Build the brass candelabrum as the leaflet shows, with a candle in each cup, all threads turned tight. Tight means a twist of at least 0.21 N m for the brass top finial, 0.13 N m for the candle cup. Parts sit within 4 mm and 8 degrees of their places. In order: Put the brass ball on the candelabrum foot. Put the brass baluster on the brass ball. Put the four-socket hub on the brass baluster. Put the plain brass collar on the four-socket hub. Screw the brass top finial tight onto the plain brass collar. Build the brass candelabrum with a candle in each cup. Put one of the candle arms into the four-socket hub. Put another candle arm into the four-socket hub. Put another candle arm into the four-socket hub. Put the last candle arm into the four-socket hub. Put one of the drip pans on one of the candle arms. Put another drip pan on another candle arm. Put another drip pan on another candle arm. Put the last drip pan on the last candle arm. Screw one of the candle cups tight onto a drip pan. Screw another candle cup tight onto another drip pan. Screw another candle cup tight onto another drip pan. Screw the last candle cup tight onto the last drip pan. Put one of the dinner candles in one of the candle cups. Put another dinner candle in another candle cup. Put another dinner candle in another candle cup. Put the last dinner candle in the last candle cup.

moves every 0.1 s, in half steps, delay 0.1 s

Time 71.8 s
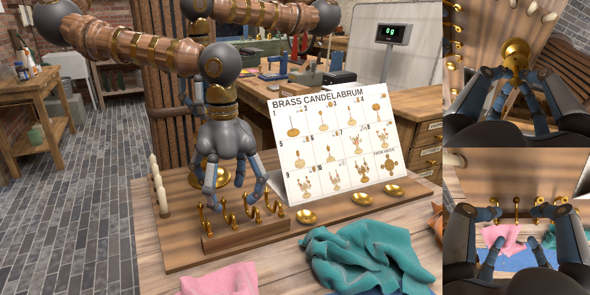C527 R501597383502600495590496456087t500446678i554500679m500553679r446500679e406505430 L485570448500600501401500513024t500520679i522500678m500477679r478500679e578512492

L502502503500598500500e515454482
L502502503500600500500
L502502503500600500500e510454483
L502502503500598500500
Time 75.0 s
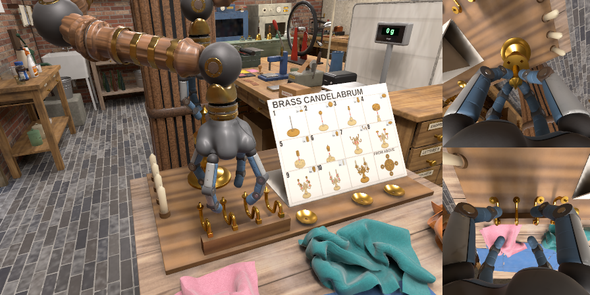C527 R501597383502600495590496456087t500446678i554500679m500553679r446500679e406505430 L485570448500600501420500440024t500520679i522499678m500477679r478500679e576458476

Lt500492496i491499496m501513494r511499495
L501502504499498498500t500498499i497500499m500504499r503500499
L501502504499496498500t500501500i501500500m500499500r499500500
L501502504500494500500t500501500i501500500m500499500r499500500
L500502503500484500500t500502500i502500500m500498500r498500500
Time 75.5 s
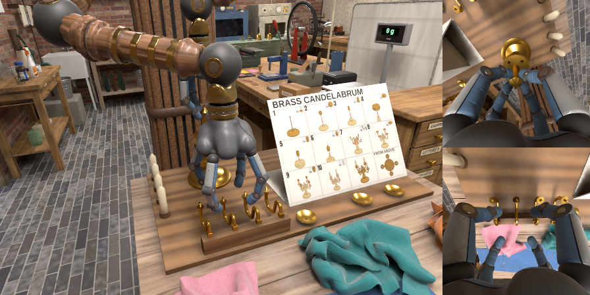C527 R501597383502600495590496456087t500446678i554500679m500553679r446500679e406505430 L485570448500600500421500439027t500522680i523500679m500476680r477500680e576458475

L501502502500470500500t500502500i502500500m500498500r498500500
L501500504500444500500t500506499i506500499m500495499r495500499
L501498504500418500500i505500500e505518504
L500498503500408500500i503500500m500498499
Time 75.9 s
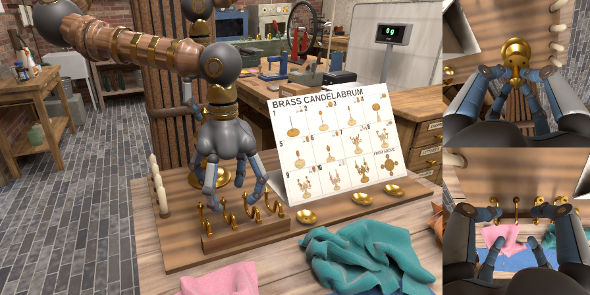C527 R501597383502600495590496456087t500446678i554500679m500553679r446500679e406505430 L485571448500600501445501416034t500526679i527500678m500473679r474500679e577461476

L500498503499406498500t500501500i500500501r499500500e505520504
L501500504499406498500m500501500
L500498503500406500500e506522505
L500498503500406500500
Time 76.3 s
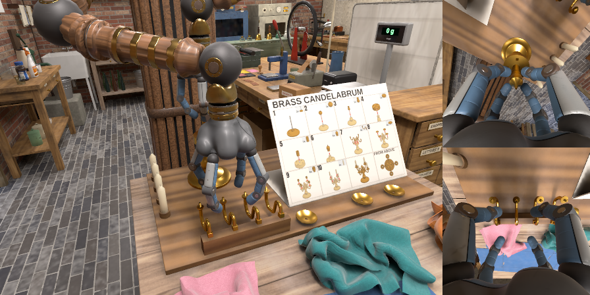C527 R501597383502600495590496456087t500446678i554500679m500553679r446500679e406504430 L485571448500600500514500401038t500528679i528500679m500471679r472500679e578465477

L500498503500406500500e506522505
L501500504500406500500
L500500503499406498500e506522505
L500498503499406498500
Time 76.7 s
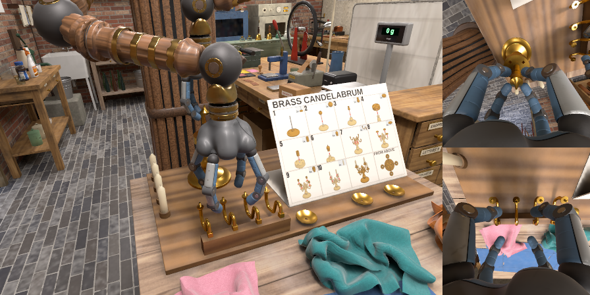C527 R501597383502600495590496456087t500446678i554500679m500553679r446500679e406505430 L485571448499600500576501435037t500528679i528500679m500472679r472500679e580469478

L500498503500406500500e505526507
L500500503500406500500
L501500502500408500500e503530508
L501498502500408500500
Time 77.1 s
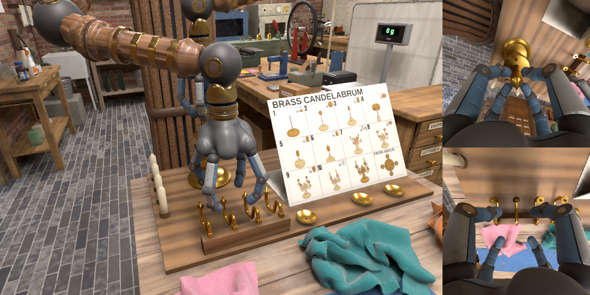C527 R501597383502600495590496456087t500446678i554500679m500553679r446500679e406505430 L485570448500600500600500501037t500528679i528500679m500472679r472500679e581475480

L501500504500406500500e500530507
L498500504500406500500
L500498503500406500500e501532509
L500498503500404500500
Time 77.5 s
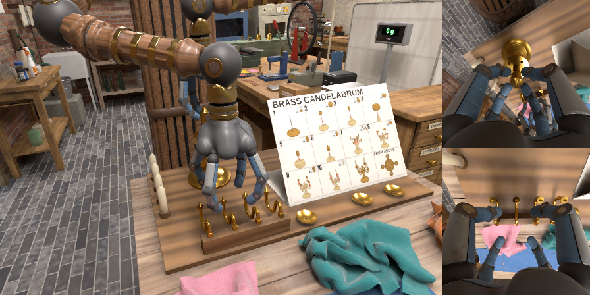C527 R501597383502600495590496456087t500446678i554500679m500553679r446500679e406505430 L485570448500600500575500567037t500528679i528500679m500472679r472500679e582481482

L500500503500404500500e501536512
L501500502500402500500
L500500503499402498500e498538511
L500500503499402498500
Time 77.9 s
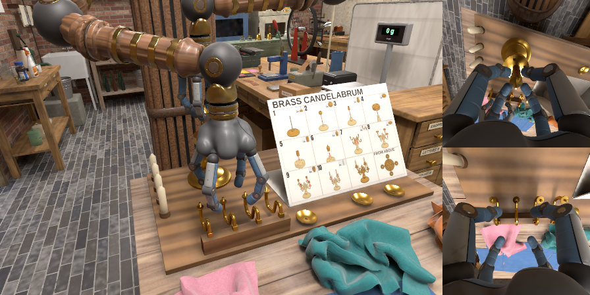C527 R501597383502600495590496456087t500446678i554500679m500553679r446500679e406505430 L485570448500600500510500600037t500528679i528500679m500472679r472500679e582489484

L500498503500402500500e496538512
L500498503498402501500
L500500503499402498500e493542515
L500500503500402500500
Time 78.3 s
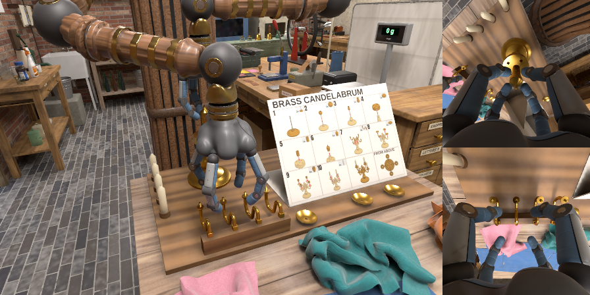C527 R501597383502600495590496456087t500446678i554500679m500553679r446500679e406505430 L485570448500600500439500579037t500528679i528500679m500472679r472500679e581498487

L500500503500402500500e490544517
L500498503499402498500
L500498503499428498500
L498500504500468500500
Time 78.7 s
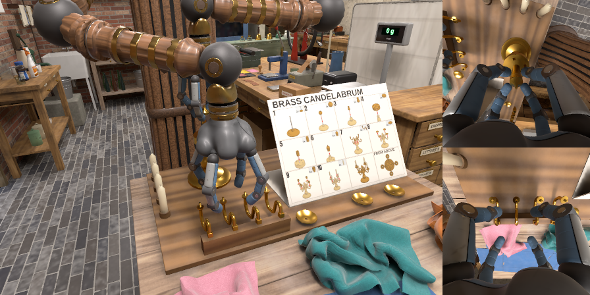C527 R501597383502600495590496456087t500446678i554500679m500553679r446500679e406505430 L485570448500600500402500519037t500528679i528500679m500472679r472500679e579508491

Le500496497
hold
Lt500499500
Lt500495500i495500500m500504500r505500500
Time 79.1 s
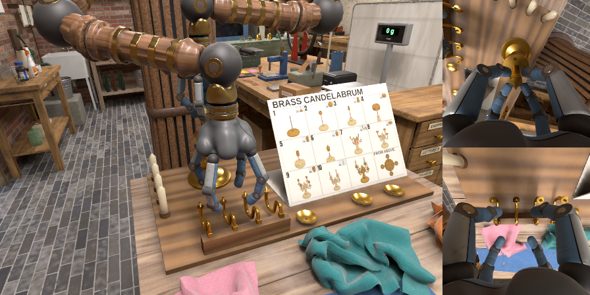C527 R501597383502600495590496456087t500446678i554500679m500553679r446500679e406505430 L485571448500600500401500511037t500528679i528500679m500472679r472500679e579510492

Lt500495500
Lt500495500i495500500m500505500r505500500
Lt500495500i494500500m500505500r505500500
Lt500497500i499500500m500505500r505500500
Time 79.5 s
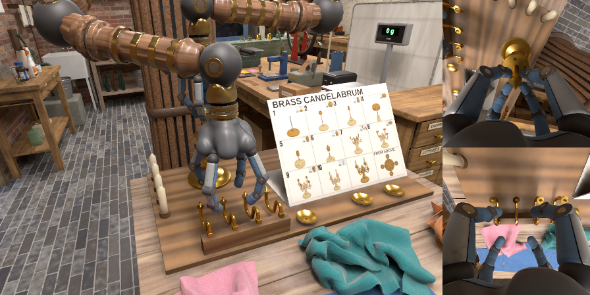C527 R501597383502600495590496456087t500446678i554500679m500553679r446500679e406505430 L485570448500600500401500512028t500523679i524500679m500475679r477500679e579510492

Lt500498499i498500499m500501499r501500499
Lt500495497i492500496m500507497r506500497
Lt500491495i486500493m500512494r511500494
Lt500492496i487500494r510500495
Lm500511495
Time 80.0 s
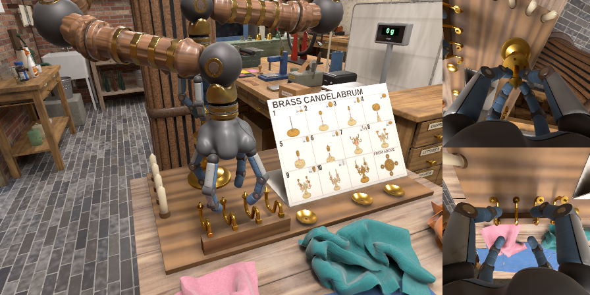C527 R501597383502600495590496456087t500446678i554500679m500553679r446500679e406505430 L485571448500600500401500512025t500522679i523500679m500477679r478500679e579510492

L502498503500528500500
L502498503500568500500e511466488
L501498502500592500500t500492496i488500494m501511494r510499495
L501498502500600500500t500491495i486500493m501512493r512499494e512452482
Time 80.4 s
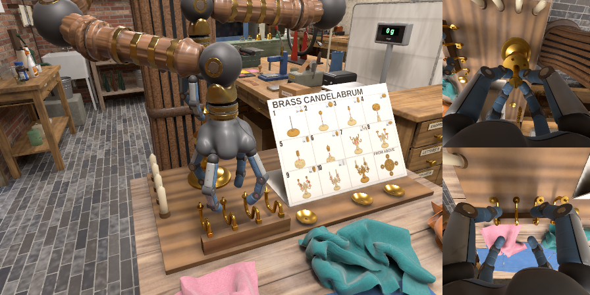C527 R501597383502600495590496456087t500446678i554500679m500553679r446500679e406505430 L485571448500600500410500543025t500522679i523500679m499477679r478500679e580506490

L501498502500600500500t500490495i485500492m501514493r513499493
L501498502500596500500i484501492m501514493r514499493e507458485
L501498502500596500500t500490495
L501498502500598500500e505458487
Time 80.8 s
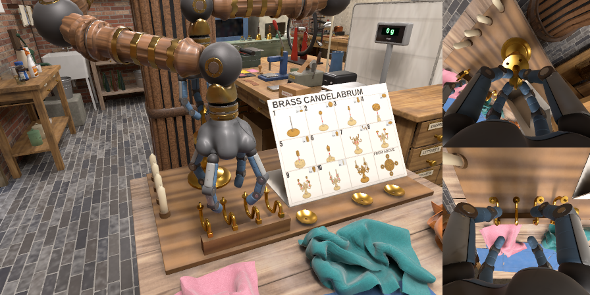C527 R501597383502600495590496456087t500446678i554500679m500553679r446500679e406505430 L485571448500600500464500593025t500521679i523500679m500477679r479500678e581497487

L501498502501598502500
L500498503501596502500e501460487
L500498503500596500500
L500498503500596500500e495464486
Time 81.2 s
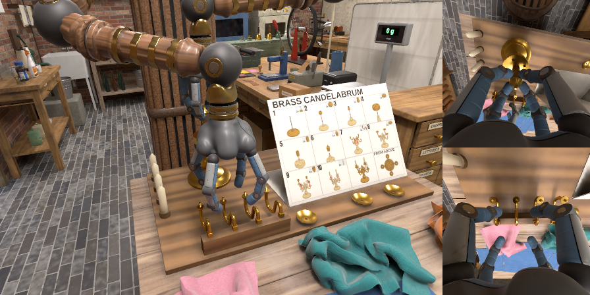C527 R501597383502600495590496456087t500446678i554500679m500553679r446500679e406505430 L485571448500600500536500593025t500521679i523500679m500477679r479500678e582488484

L500498503500596500500
L498498501500598500500e498468490
L500498503500598500500
L500498503500596500500e496468491
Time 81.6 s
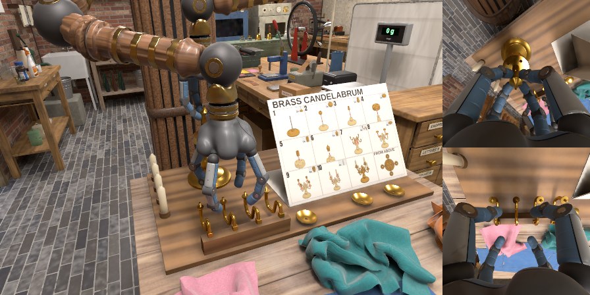C527 R501597383502600495590496456087t500446678i554500679m500553679r446500679e406505430 L485571448500600500590500544025t500521679i523500679m500477679r479500678e582480481

L500498503500596500500
L500498503500598500500m502515493
L500498503500598500500e494474492
L500498503500596500500
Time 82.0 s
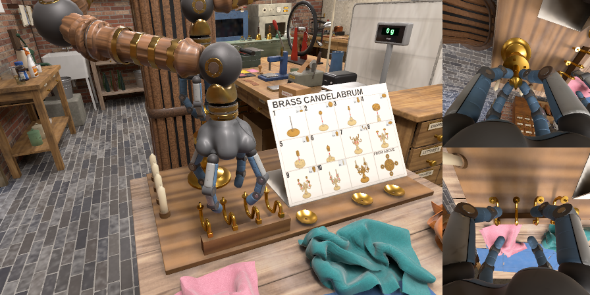C527 R501597383502600495590496456087t500446678i554500679m500553679r446500679e406505430 L485571448500600500596500472025t500521679i523500679m500477679r479500678e581474480

L500498503500596500500e491474491
L500498503500598500500
L500498503500598500500e493476493
L500498503500596500500
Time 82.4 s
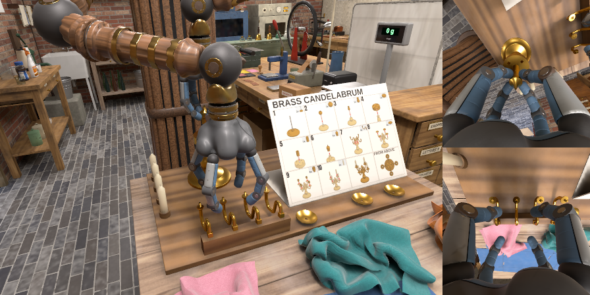C527 R501597383502600495590496456087t500446678i554500679m500553679r446500679e406505430 L485571448500600500551500414025t500521679i523500679m500477679r479500678e579468478

L500498503500596500500
L501498504500596500500e491480494
L501498504500598500500
L501498504500598500500
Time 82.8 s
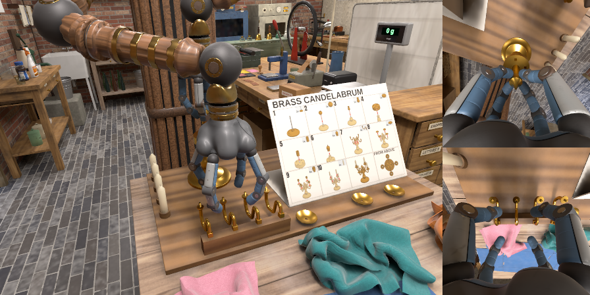C527 R501597383502600495590496456087t500446678i554500679m500553679r446500679e406505430 L485571448500600500480501402025t500521679i523500679m500477679r479500679e577463476

L501498504500594500500e498482497
L502498503500592500500
L501498502500564500500
L501498502500526500500
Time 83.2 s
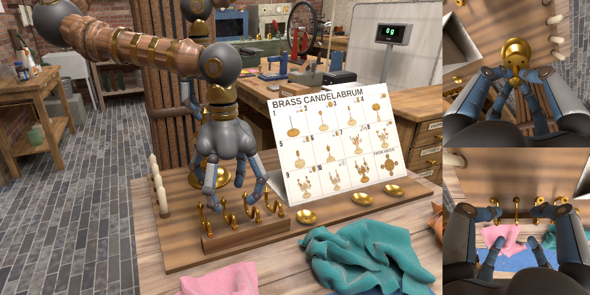C527 R501597383502600495590496456087t500446678i554500679m500553679r446500679e406505430 L485571448500600500422501437025t500521679i523500679m500477679r479500679e576459475

Li485500492m502514492r513499493
Lt500493496i489500494m502510494r509499495
Lt500494497i490500495m502509495r508499496
Lt500497499i495500498m501504498r504500498
Lt500500501i500500501m500500501r501500500
L502498503498498501500t500501500i501500500m500499500r499500500
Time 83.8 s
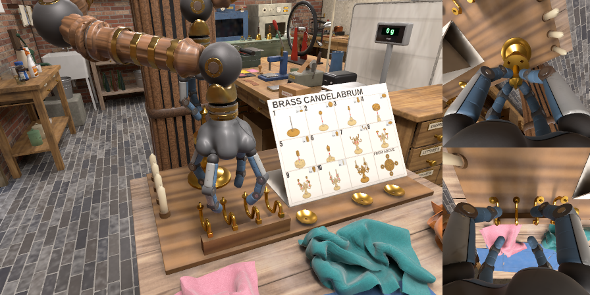C527 R501597383502600495590496456087t500446678i554500679m500553679r446500679e406505430 L485571448500600500419500441026t500522679i523500679m500477679r478500679e576459475

L502498503500496500500t500502500i502500500m500499500r499500500
L500498503500488500500t500502499i502500499m500498499r498500499
L500498503500476500500t500503499i504500499m500496500r497500499e499502498
L500500503500452500500r496500500
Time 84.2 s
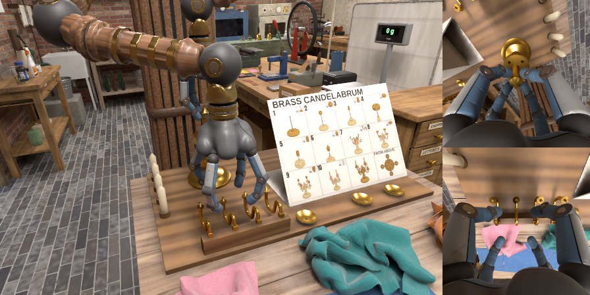C527 R501597383502600495590496456087t500446678i554500679m500553679r446500679e406505430 L485571448500600500423500436030t500524679i525500679m500475679r476500679e576459476

L500500503500424500500t500503500m500498500r497500500
L501500504500410500500e505522504
L500498503500406500500
L500498503500406500500e505516504
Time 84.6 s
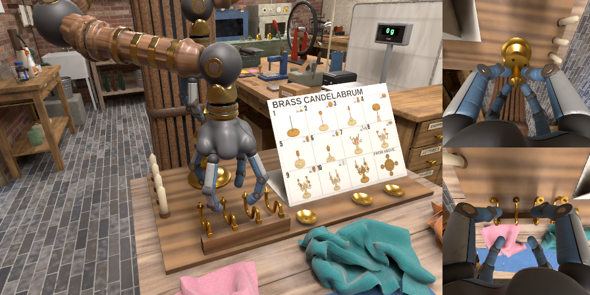C527 R501597383502600495590496456087t500446678i554500679m500553679r446500679e406505430 L485571448500600500471500404036t500528679i528500679m500472679r473500678e577461476

L500498503500406500500
L500500503499406498500
L501500504499406498500e506526505
L500498503500406500500
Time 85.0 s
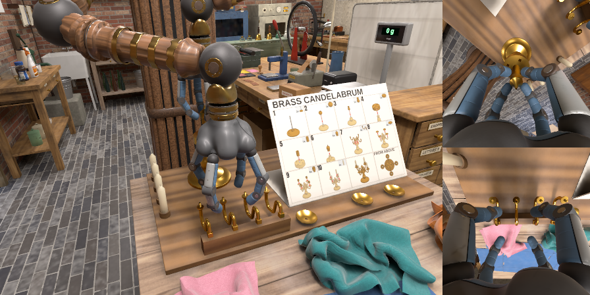C527 R501597383502600495590496456087t500446678i554500679m500553679r446500679e406505430 L485571448500600500541500409036t500528679i528500679m500472679r473500678e579466477

L501498502500406500500e507524507
L500500503500406500500
L500500503500406500500e505526507
L500498503500406500500
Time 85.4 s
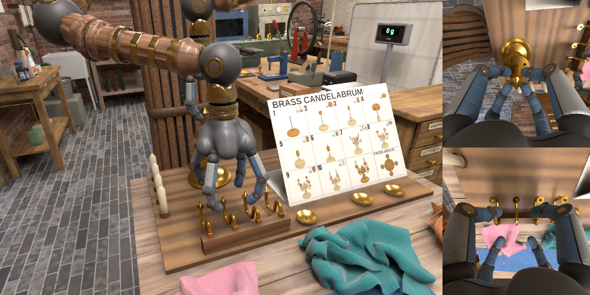C527 R501597383502600495590496456087t500446678i554500679m500553679r446500679e406505430 L485571448500600500591501459036t500528679i528500679m500472679r473500678e580471479

L500498503500406500500e505524507
L500500503500406500500
L500498503500406500500
L501500504500406500500e501532509
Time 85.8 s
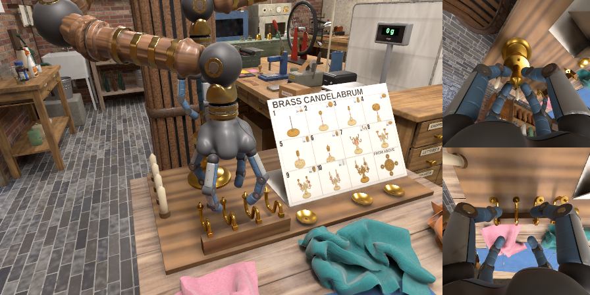C527 R501597383502600495590496456087t500446678i554500679m500553679r446500679e406505430 L485571448499600500596501530036t500528679i528500679m500472679r473500678e581477480

L500500503499406498500
L500498503499406498500
L500498503500404500500e502534510
L501500502500402500500
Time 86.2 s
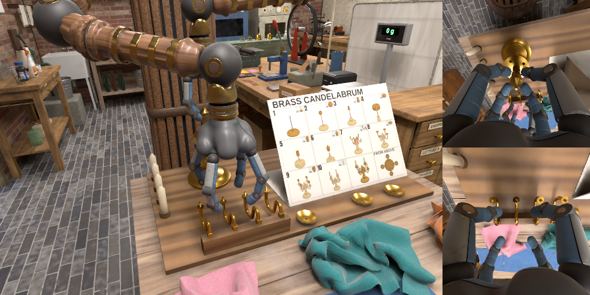C527 R501597383502600495590496456087t500446678i554500679m500553679r446500679e406505430 L485571448500600500552500585036t500528679i528500679m500472679r473500678e582484483

L500500503500402500500e502538513
L500498503500402500500
L500498503500402500500e496538512
L500500503500402500500
